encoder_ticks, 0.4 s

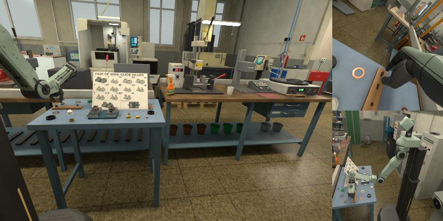R joints 8 24 83 38 -105 -81, 607 50 928, 0 -1 -100, 10 99 -1, 12, tips 20 35 149, 20 79 151, 8 52 89, -13 48 80. Torso joints 733. Base. Camera -602 -560 1320, 92 -16 -37, -15 -99 5
2136,2324,2995,2482,853,1126,12,20,35,149,20,79,151,8,52,89,-13,48,80,733,0,0,2048

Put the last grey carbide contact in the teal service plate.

2118,2348,2932,2481,857,1067,12,20,34,149,20,78,150,8,52,89,-13,48,80,733,0,0,2048
